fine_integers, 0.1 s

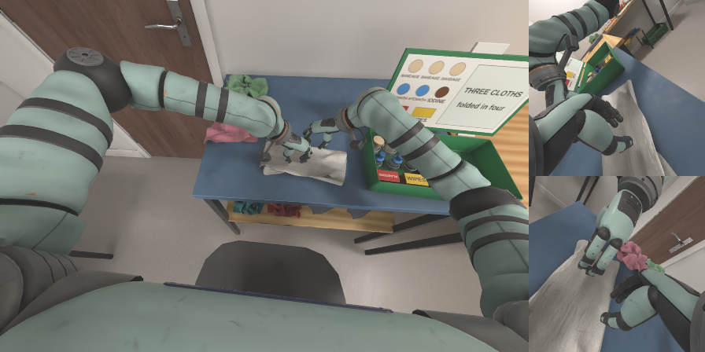R 508 -115 876, 0 0 -100, 36 93 0, 26, tips 13 20 105, 17 58 105, 4 59 105. L 441 -54 877, 1 -3 -100, -16 99 -3, 26, tips 13 -20 104, 17 -59 105, 3 -59 105. Base. Head 6 54. Camera 133 6 1341, 46 6 -88, 10 -99 -1
50840,-11454,87648,5762,30860,67,2618,1287,1993,10460,1747,5828,10544,358,5915,10495,44095,-5405,87703,-2560,31205,-419,2601,1288,-2027,10430,1740,-5856,10496,340,-5920,10535,0,0,0,1010,9495

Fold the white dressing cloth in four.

51156,-10393,87140,4281,31114,58,2661,1300,1956,10466,1744,5850,10548,360,5902,10538,43875,-6396,87169,-555,31350,-144,2642,1285,-1963,10422,1735,-5928,10502,343,-5875,10504,-3,10,2,1011,9492
